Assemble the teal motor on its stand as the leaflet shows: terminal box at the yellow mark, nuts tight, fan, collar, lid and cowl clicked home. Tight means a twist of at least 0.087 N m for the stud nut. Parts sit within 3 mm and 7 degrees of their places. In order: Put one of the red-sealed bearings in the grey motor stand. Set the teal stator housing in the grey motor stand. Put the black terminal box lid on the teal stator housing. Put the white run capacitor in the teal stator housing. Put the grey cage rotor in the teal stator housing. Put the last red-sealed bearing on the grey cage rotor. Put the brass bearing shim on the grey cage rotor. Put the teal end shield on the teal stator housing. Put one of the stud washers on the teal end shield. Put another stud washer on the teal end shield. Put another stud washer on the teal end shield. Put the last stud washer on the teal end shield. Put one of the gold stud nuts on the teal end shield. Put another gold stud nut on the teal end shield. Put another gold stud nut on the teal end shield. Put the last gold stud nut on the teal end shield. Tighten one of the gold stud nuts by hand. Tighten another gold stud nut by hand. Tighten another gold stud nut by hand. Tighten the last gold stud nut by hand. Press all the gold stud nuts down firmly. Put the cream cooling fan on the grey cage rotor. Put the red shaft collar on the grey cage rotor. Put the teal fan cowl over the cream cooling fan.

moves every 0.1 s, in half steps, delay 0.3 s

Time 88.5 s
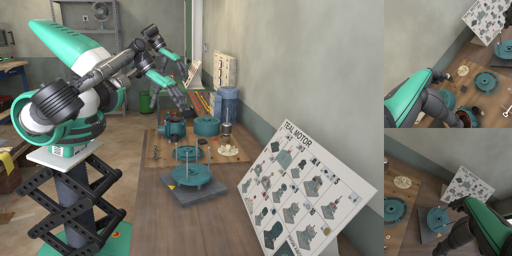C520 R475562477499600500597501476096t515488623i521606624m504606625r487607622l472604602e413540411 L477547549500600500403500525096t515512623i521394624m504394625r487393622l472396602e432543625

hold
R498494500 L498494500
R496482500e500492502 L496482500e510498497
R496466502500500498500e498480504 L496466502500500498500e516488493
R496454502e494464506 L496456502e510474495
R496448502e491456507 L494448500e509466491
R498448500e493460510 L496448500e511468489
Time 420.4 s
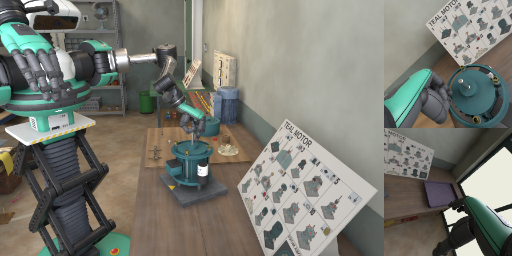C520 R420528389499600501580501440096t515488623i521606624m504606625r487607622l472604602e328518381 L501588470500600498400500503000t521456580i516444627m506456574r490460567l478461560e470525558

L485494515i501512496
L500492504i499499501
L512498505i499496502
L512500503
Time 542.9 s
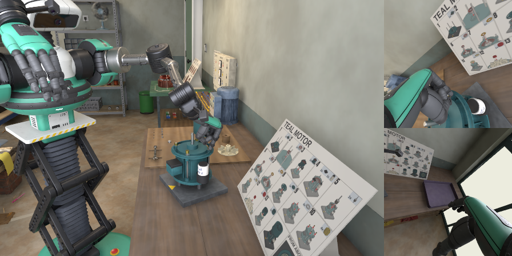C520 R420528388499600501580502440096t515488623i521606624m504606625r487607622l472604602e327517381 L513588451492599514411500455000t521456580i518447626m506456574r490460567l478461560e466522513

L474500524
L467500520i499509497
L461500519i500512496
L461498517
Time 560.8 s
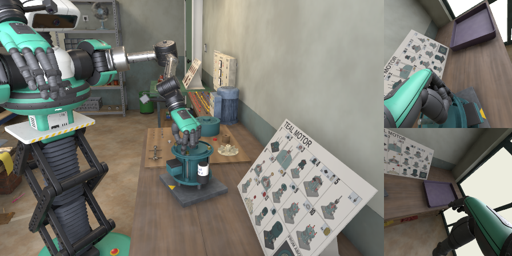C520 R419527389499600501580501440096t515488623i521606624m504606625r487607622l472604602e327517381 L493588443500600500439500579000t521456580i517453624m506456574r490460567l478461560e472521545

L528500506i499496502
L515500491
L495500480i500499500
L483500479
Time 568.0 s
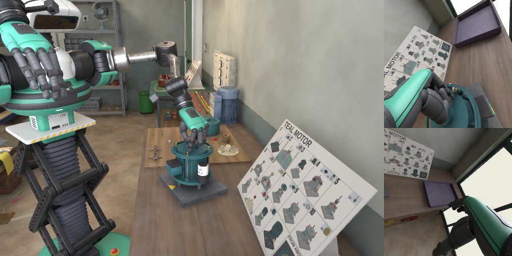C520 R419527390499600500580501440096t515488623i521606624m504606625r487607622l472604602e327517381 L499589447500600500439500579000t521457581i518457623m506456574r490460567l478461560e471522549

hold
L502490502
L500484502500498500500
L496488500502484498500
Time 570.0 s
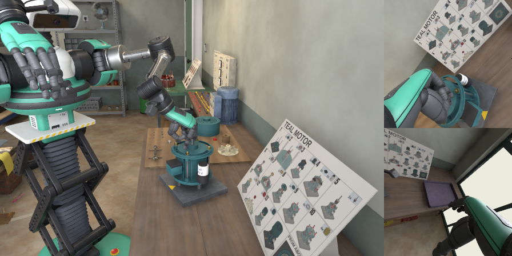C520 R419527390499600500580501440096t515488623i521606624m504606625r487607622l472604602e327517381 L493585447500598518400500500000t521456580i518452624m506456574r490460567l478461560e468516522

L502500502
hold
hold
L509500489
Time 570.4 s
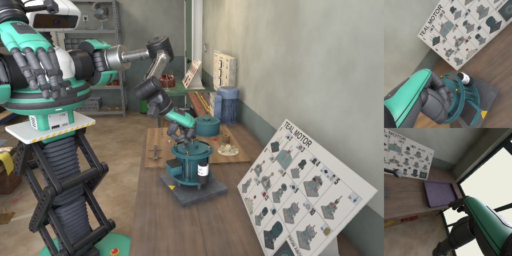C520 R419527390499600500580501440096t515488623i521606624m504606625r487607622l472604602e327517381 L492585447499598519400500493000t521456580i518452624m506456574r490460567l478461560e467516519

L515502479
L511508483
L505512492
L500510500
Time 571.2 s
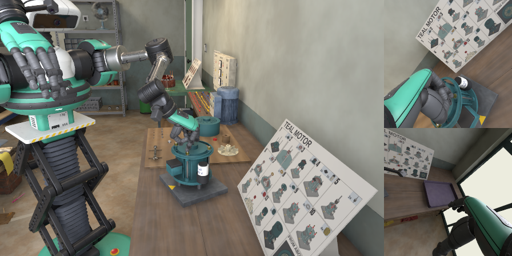C520 R419527390499600500580501440096t515488623i521606624m504606625r487607622l472604602e327517381 L495586443499598519400500493000t521456580i518453624m506456574r490460567l478461560e467518516

hold
hold
L498502498i499497501
L498496494i500498500
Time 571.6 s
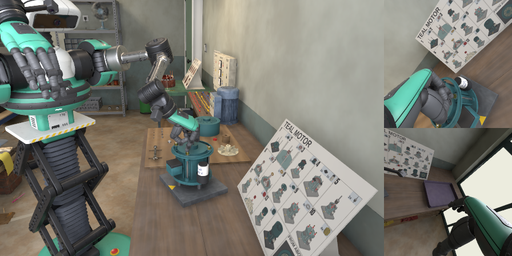C520 R419527390499600501580501440096t515488623i521606624m504606625r487607622l472604602e327517381 L495586443499598519400501494000t521456580i517454624m506456574r490460567l478461560e467518516

L501498486
L504504476i500499500
L501510480i500500501
L498514494
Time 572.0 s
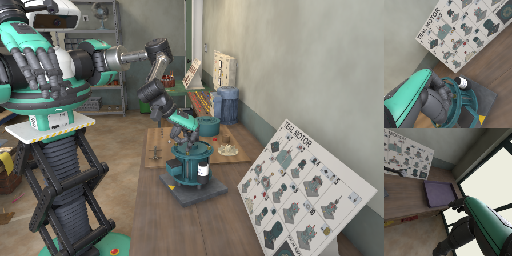C520 R419527390499600500580501440096t515488623i521606624m504606625r487607622l472604602e327517381 L495586443499598519400500494000t521456580i517452624m506456574r490460567l478461560e467518516

L499512518
L497506540e512492531
L498500536i500499500e508484529
Li499499500e505494516
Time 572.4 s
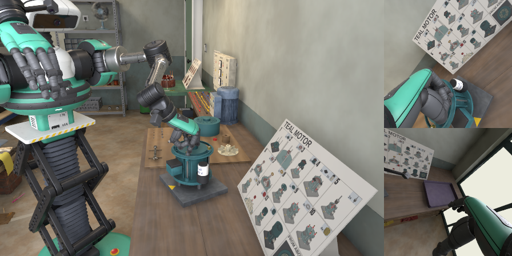C520 R419527389499600501580501440096t515488623i521606624m504606625r487607622l472604602e327517381 L495589440499598519400500494000t521456580i517452625m506456574r490460567l478461560e466520512

hold
Li498498501
L494502528
L492502528
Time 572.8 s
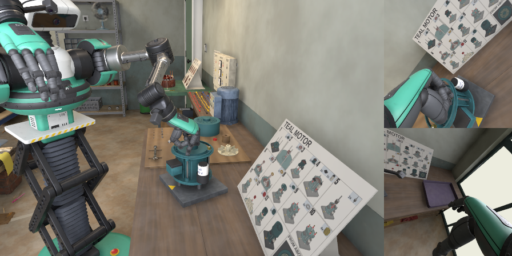C520 R419528388499600501580501440096t515488623i521606624m504606625r487607622l472604602e326516381 L495589441500598518400500495000t521456580i518452624m506456574r490460567l478461560e467518516

L488502525
L483500513i500505498
L486502501i500505498
L492500495i500504499
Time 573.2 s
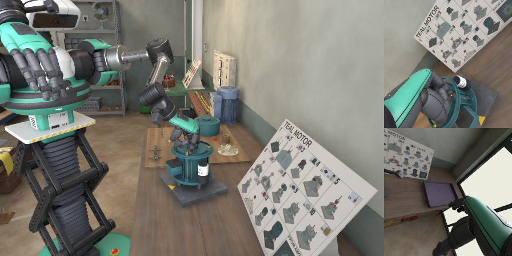C520 R420528389499600501580501440096t515488623i521606624m504606625r487607622l472604602e327517381 L495588445499598519400501494000t521456580i516445627m506456574r490460567l478461560e467518517

L494500496i499499501
L494498498i500504499
L492498497
L490498499i500504499
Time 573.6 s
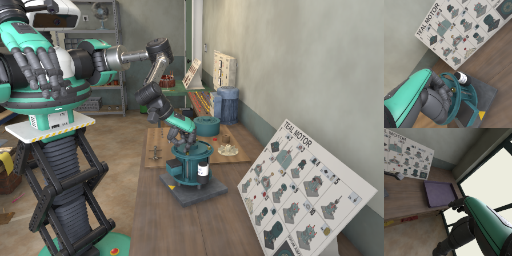C520 R419527390499600501580501440096t515488623i521606624m504606625r487607622l472604602e327517381 L492589446499598519400500494000t521456580i517449625m506456574r490460567l478461560e467518518

L486498499i500499500
L484496499
L484494495
L489494489i500501500
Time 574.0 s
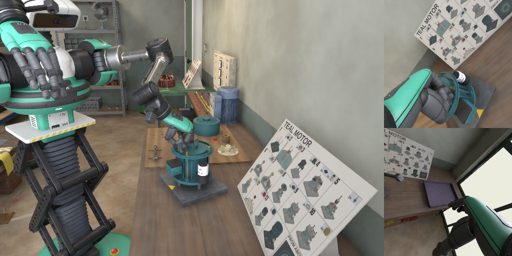C520 R419527390499600501580501440096t515488623i521606624m504606625r487607622l472604602e327517381 L490588445499598519400500494000t521456580i517454624m506456574r490460567l478461560e467518517

L498494496
L509496509i500501500
L511496511i500499500
hold
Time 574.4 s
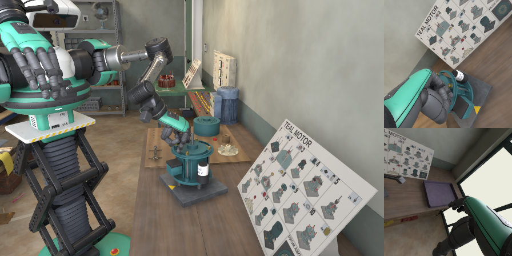C520 R419527390499600501580501440096t515488623i521606624m504606625r487607622l472604602e327517381 L488587444499598519400500494000t521456580i517453624m506456574r490460567l478461560e467517516

L500500502
Li500498501
Li500498501
hold
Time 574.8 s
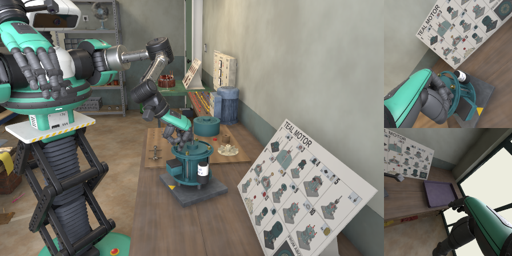C520 R419527390499600500580501440096t515488623i521606624m504606625r487607622l472604602e327517381 L489587445499598519400500494000t521456580i518455624m506456574r490460567l478461560e467517517

L503500492500494500500
L508504470500480500500
L517506459500468500500
L532506476500464500500
L536506502500468498500
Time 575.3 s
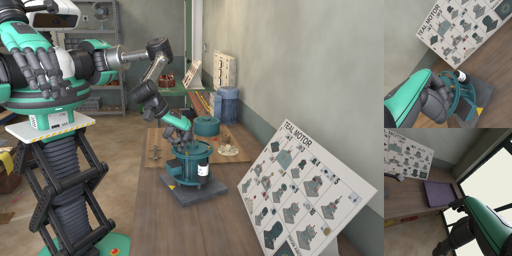C520 R419527390499600500580501440096t515488623i521606624m504606625r487607622l472604602e327517381 L489587445499598519400500492000t521456580i518453624m506456574r490460567l478461560e467517516

L516504529500482498500e503496508
L495500540
L492498532
Li499497501
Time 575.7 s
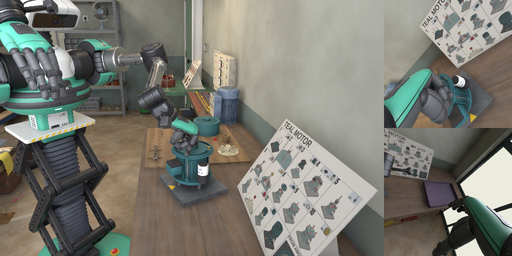C520 R419527389499600501580501440096t515488623i521606624m504606625r487607622l472604602e327517381 L495589440494598518405500468000t521456580i518453624m506456574r490460567l478461560e463522506

Li498495502
L492498524i498495502
L490498523i498494502
L488498523i497493502
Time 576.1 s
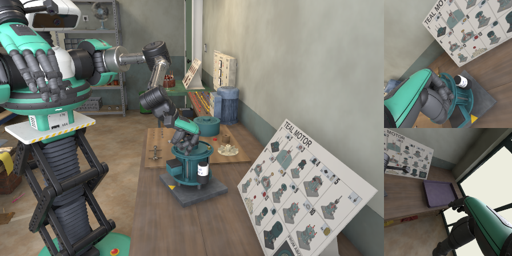C520 R419528388499600501580501440096t515488623i521606624m504606625r487607622l472604602e327516381 L495589441494598517406500467000t521456580i519456623m506456574r490460567l478461560e464520509

L486498523
L489498519i497492503
L497498508i497493502
L500500498i498496501
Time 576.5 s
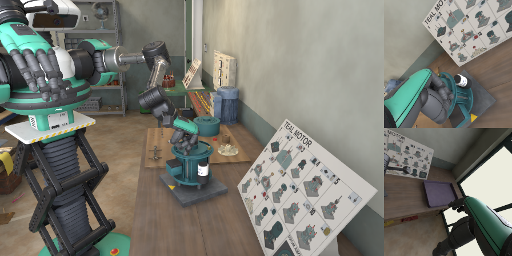C520 R420528388499600501580501440096t515488623i521606624m504606625r487607622l472604602e327516381 L494589442494598518406500467000t521456580i518458622m506456574r490460567l478461560e464520509

L494500494i500501500
L490500493i500499500
L490498493i500501500
L490498495i500501500
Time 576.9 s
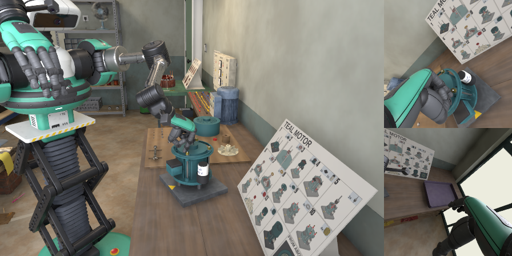C520 R419527390499600500580501440096t515488623i521606624m504606625r487607622l472604602e327516381 L492589445494598518406500466000t521456580i517450625m506456574r490460567l478461560e464520510

L486498497
L484498493i500501500
L489494487
L497492490
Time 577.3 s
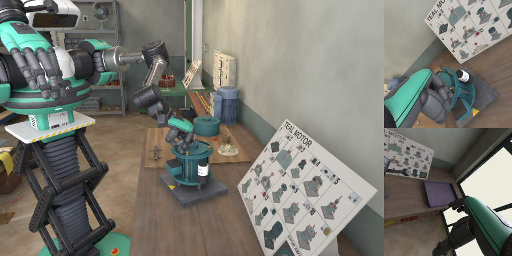C520 R419527389499600501580501440096t515488623i521606624m504606625r487607622l472604602e327516381 L490588443494598518406500466000t521456580i517451625m506456574r490460567l478461560e464520509

L504494504
L505496514
L505498512
hold
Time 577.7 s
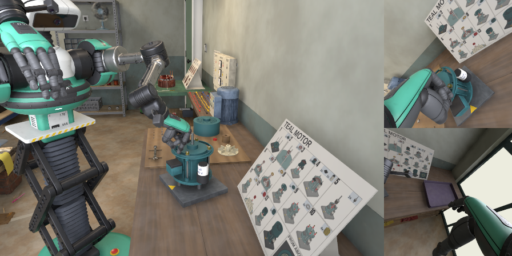C520 R419527389499600501580501440096t515488623i521606624m504606625r487607622l472604602e327516381 L488587441494598518406500466000t521456580i517452624m506456574r490460567l478461560e463520507

hold
hold
hold
L507502490500490500500
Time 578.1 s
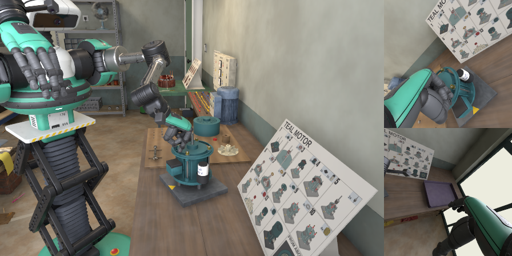C520 R419527390499600500580501440096t515488623i521606624m504606625r487607622l472604602e327516381 L489587443494598518406500466000t521456580i517452624m506456574r490460567l478461560e464520509

L513502479498480500500
L514504473498478500500
L516504475500478500500
L519504491500478500500
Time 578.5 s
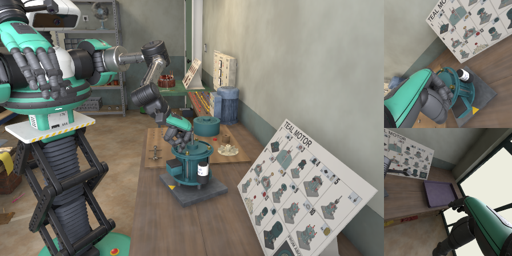C520 R419527390499600500580501440096t515488623i521606624m504606625r487607622l472604602e327516381 L489587443493598518407500463000t521456580i517452624m506456574r490460567l478461560e464520508

L522502507500478500500
L523502514500476498500
L521502515500478498500
L501502522500488500500e509494515
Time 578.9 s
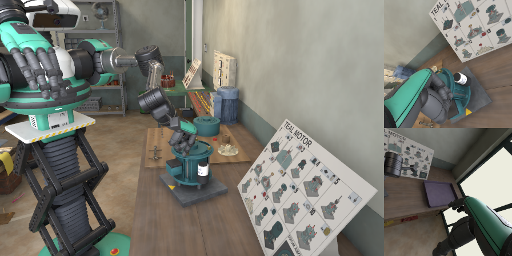C520 R419527389499600501580501440096t515488623i521606624m504606625r487607622l472604602e327516381 L493588438490598516415500448000t521456580i517452624m506456574r490460567l478461560e459524500

L480502531e522482536
L478500525e516490527
L477500520
L479500519502500502500
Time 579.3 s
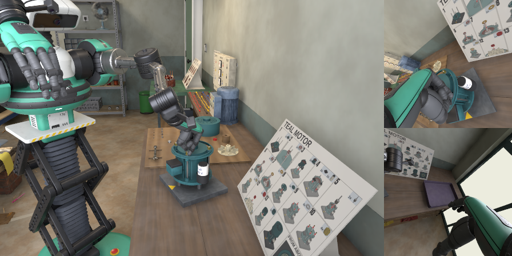C520 R419527389499600501580501440096t515488623i521606624m504606625r487607622l472604602e327517381 L496589441488598514423500436000t521456580i517453624m506456574r490460567l478461560e459525499

L477500519
L475500516
L473502510i499500500
L478500499i500506498
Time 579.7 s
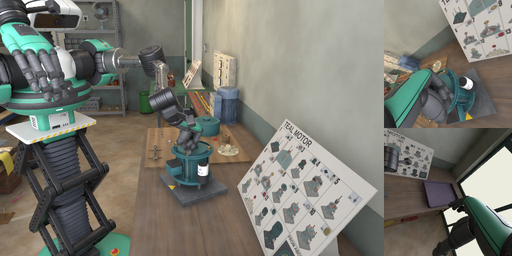C520 R420528388499600501580501440096t515488623i521606624m504606625r487607622l472604602e327517381 L496589442489599513423500436000t521456580i518454624m506456574r490460567l478461560e461524502

L487500489i501507498
Li500504499
L499502492i500503499
L496500496i500501499
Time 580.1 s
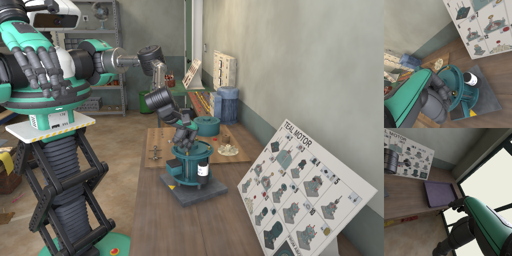C520 R419527391499600500580501440096t515488623i521606624m504606625r487607622l472604602e327517381 L492588445488598514423500436000t521456580i516447626m506456574r490460567l478461560e461524503

L494498496
L494498496i499500500
L492498493i500501500
L489498491
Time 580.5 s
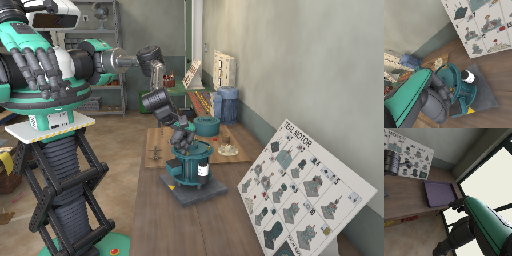C520 R419527389499600501580501440096t515488623i521606624m504606625r487607622l472604602e327517381 L491589443488598514423500436000t521456580i517453624m506456574r490460567l478461560e460524501

L487496487i500499500
L493494486
L499494488
L502494502
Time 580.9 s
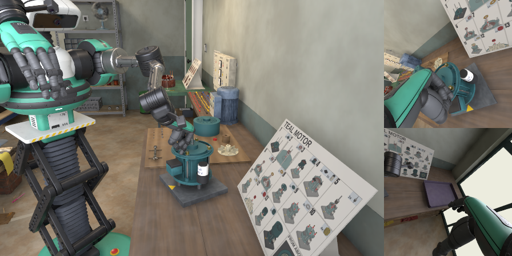C520 R419527389499600501580501440096t515488623i521606624m504606625r487607622l472604602e327517381 L489588441488598514423500436000t521456580i518454624m506456574r490460567l478461560e460524500

L501496516
L501498514
L500498506
hold
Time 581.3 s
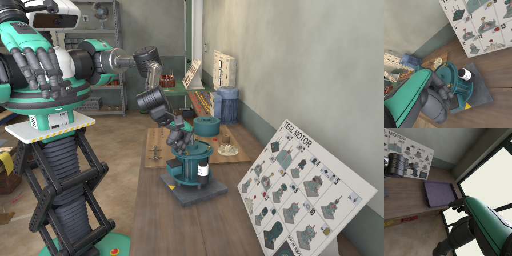C520 R419527389499600501580501440096t515488623i521606624m504606625r487607622l472604602e327517381 L489587439488598515423500436000t521456580i517452624m506456574r490460567l478461560e458524498

hold
hold
hold
L500500504500514500500
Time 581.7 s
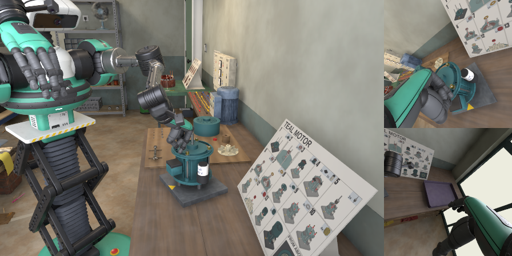C520 R419527390499600500580501440096t515488623i521606624m504606625r487607622l472604602e327517381 L489587441488598514423500436000t521456580i517452624m506456574r490460567l478461560e460524500

L500500506500528500500
L499500508500532500500e514480527
L497500508500532502500
L497500510500534502500
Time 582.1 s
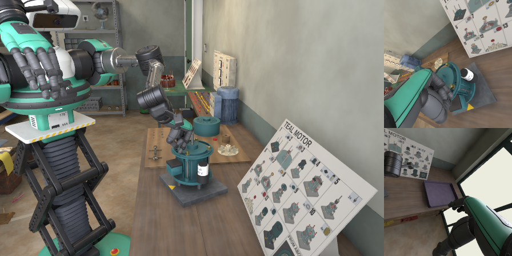C520 R419527389499600501580501440096t515488623i521606624m504606625r487607622l472604602e327517381 L489587441488598515420500439000t521456580i517452624m506456574r490460567l478461560e460524501

L497500508500534500500
L499498508500532500500
L499498508500532500500
L497500508500532500500
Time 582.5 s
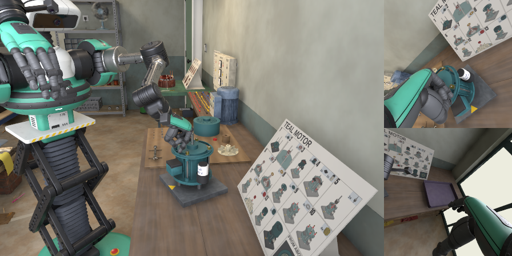C520 R419527390499600501580501440096t515488623i521606624m504606625r487607622l472604602e327517381 L489587443492598517408500461000t521456580i517452624m506456574r490460567l478461560e464520508

L497500508500530500500
L500500506500520500500
L500500502
hold
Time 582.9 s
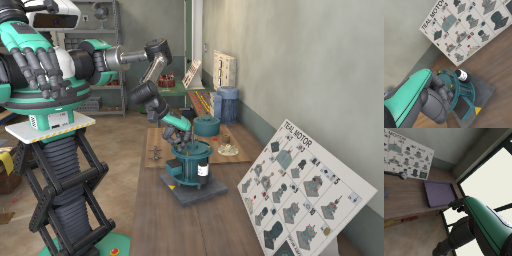C520 R419527390499600501580501440096t515488623i521606624m504606625r487607622l472604602e327517381 L489587445497598519401500485000t521456580i517452624m506456574r490460567l478461560e466518515

hold
hold
L505502478
L513506461e485504457
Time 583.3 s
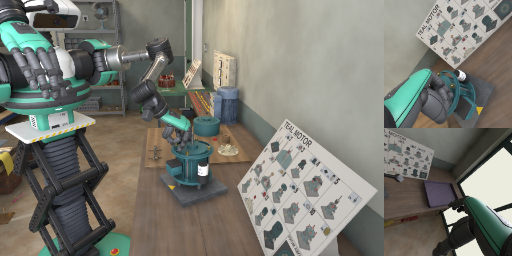C520 R419527390499600501580501440096t515488623i521606624m504606625r487607622l472604602e327517381 L489587445499598519400500494000t521456580i517452624m506456574r490460567l478461560e467518518

L526508470e488504467
L537506492e498506494
L525504522
L507500541
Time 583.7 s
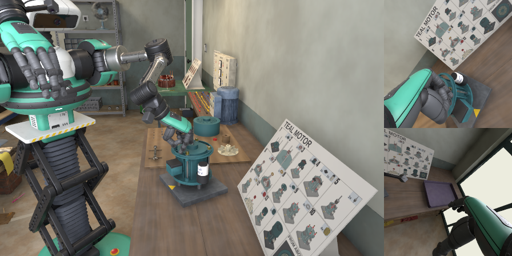C520 R419527390499600500580501440096t515488623i521606624m504606625r487607622l472604602e327516381 L490588441499598519400500494000t521456580i517452624m506456574r490460567l478461560e466518513

L500500534i499496502
L498500530i499496502
Li499496502
Li499498501
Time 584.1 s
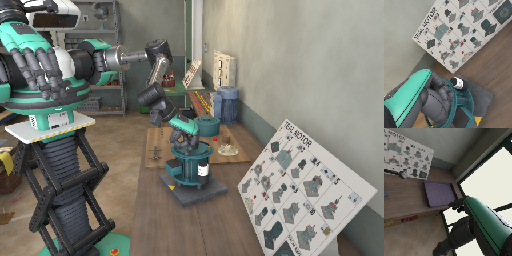C520 R419528389499600501580501440096t515488623i521606624m504606625r487607622l472604602e326517381 L495589441499598518400500495000t521456580i518453624m506456574r490460567l478461560e467518515

L500500526504496500500i498497501
L498500524
L497498514
L498498504
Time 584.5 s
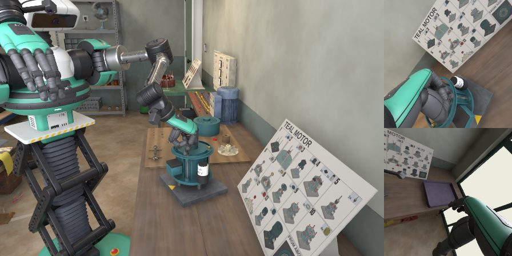C520 R419528388499600501580501440096t515488623i521606624m504606625r487607622l472604602e326517381 L494589442499598518400500495000t521456580i519456623m506456574r490460567l478461560e467518516

L494500496i498494502
L492500495i499498500
L492498497
L492498499i500501500
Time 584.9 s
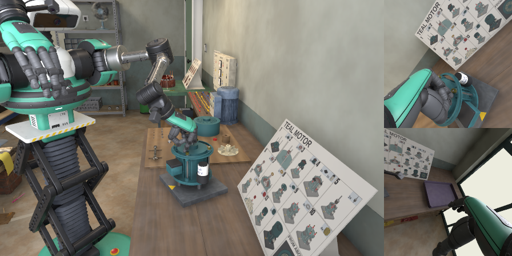C520 R419527390499600500580501440096t515488623i521606624m504606625r487607622l472604602e327516381 L493589446499598519400500493000t521456580i517452625m506456574r490460567l478461560e467518517

L490500499i499496501
L490498499i500501500
L486498499
L482496497i501504499
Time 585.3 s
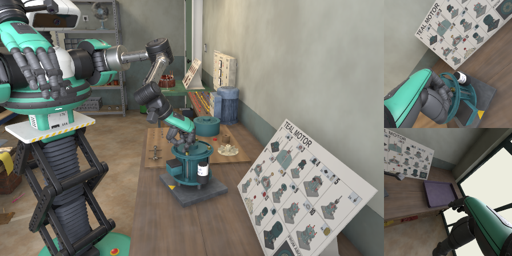C520 R419527390499600501580501440096t515488623i521606624m504606625r487607622l472604602e327517381 L491588445499598519400500493000t521456580i517450625m506456574r490460567l478461560e467518517

L484494493i500502499
L493492489i500501500
L504494498
L509496511
